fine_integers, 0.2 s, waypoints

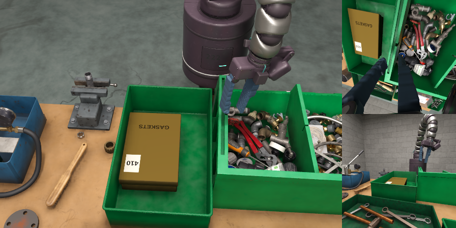R 520 54 291, 7 -16 -98, -36 92 -18, 40. Camera 1275 -99 1127, -65 -5 -76, -7 100 -1
51967,5377,29110,-5730,30339,-2703,4021

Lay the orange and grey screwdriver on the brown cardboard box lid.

50491,8741,26031,-8904,29435,-4081,4020
